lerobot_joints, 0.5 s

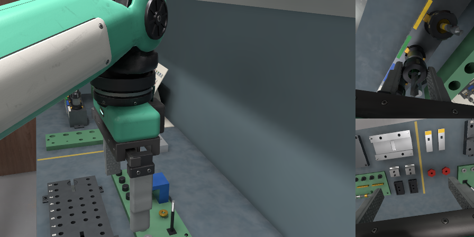R joints 127 76 -108 115 -75 103 -141, 461 -423 334, 0 0 -100, 0 100 0, 110. L joints 109 74 -121 61 -79 82 93, 540 749 159, -1 0 -100, 95 31 -1, 41. Torso joints 693. Base. Camera 371 -747 568, 41 83 -38, 91 -42 6
{"right_j1.pos": 127.3, "right_j2.pos": 76.3, "right_j3.pos": -108.2, "right_j4.pos": 114.7, "right_j5.pos": -74.8, "right_j6.pos": 102.6, "right_j7.pos": -141.3, "right_grip.pos": 100, "left_j1.pos": 108.9, "left_j2.pos": 74.2, "left_j3.pos": -121.5, "left_j4.pos": 60.7, "left_j5.pos": -78.9, "left_j6.pos": 81.5, "left_j7.pos": 92.5, "left_grip.pos": 38, "t1.pos": 692.6, "forward.pos": 0.0, "left.pos": 0.0, "turn_left.pos": 0.0}

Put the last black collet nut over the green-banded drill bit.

{"right_j1.pos": 127.2, "right_j2.pos": 76.3, "right_j3.pos": -108.2, "right_j4.pos": 114.7, "right_j5.pos": -74.8, "right_j6.pos": 102.5, "right_j7.pos": -141.3, "right_grip.pos": 100, "left_j1.pos": 107.2, "left_j2.pos": 74.0, "left_j3.pos": -121.5, "left_j4.pos": 60.5, "left_j5.pos": -78.3, "left_j6.pos": 79.8, "left_j7.pos": 92.5, "left_grip.pos": 1, "t1.pos": 692.7, "forward.pos": 0.0, "left.pos": 0.0, "turn_left.pos": 0.0}
